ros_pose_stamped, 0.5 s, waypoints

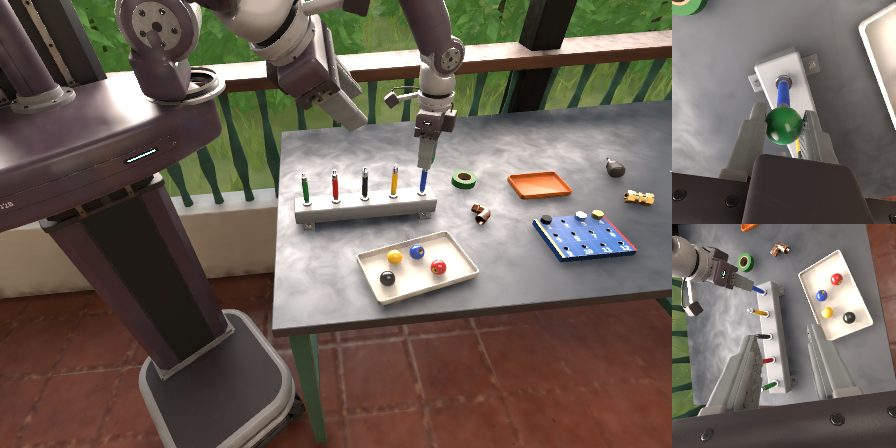R 344 309 381, 5 63 -77, 76 -52 -38, 41. L 275 596 140, 1 0 -100, 43 -90 1, 31. Camera 682 6 588, -58 45 -68, 65 76 -4
right_pose: {position: {x: 0.3438, y: 0.3090, z: 0.3810}, orientation: {x: -0.857, y: -0.390, z: -0.163, w: 0.295}}
right_gripper: {position: 0.0414}
left_pose: {position: {x: 0.2752, y: 0.5959, z: 0.1404}, orientation: {x: 0.976, y: 0.219, z: 0.004, w: 0.003}}
left_gripper: {position: 0.0311}

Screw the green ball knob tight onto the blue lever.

right_pose: {position: {x: 0.3436, y: 0.3092, z: 0.3810}, orientation: {x: -0.857, y: -0.390, z: -0.163, w: 0.295}}
left_pose: {position: {x: 0.2747, y: 0.5984, z: 0.1410}, orientation: {x: 0.945, y: -0.326, z: 0.001, w: -0.001}}
left_gripper: {position: 0.0282}
